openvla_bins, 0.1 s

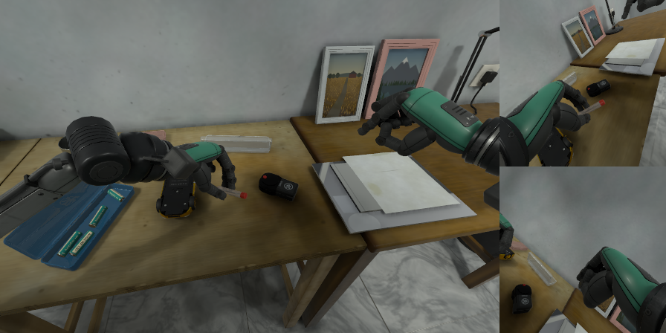R 201 -62 381, -41 12 90, -37 -93 -4, 0, tips 21 44 80, 17 48 125, 6 43 75, -10 40 66, -22 39 60. L -49 43 424, 33 69 65, -44 72 -54, 7, tips 15 -36 124, 23 -57 125, 6 -57 125, -10 -43 56, -22 -42 51. Base. Head -6 25. Camera 416, 3 -74 -67

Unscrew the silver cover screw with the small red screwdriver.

128 128 128 128 128 128 0 128 128 128 128 128 128 128 128 128 128 128 128 128 128 128 130 132 130 130 133 146 0 128 128 128 128 128 128 128 128 128 128 128 128 128 128 128 128 128 128 128 128
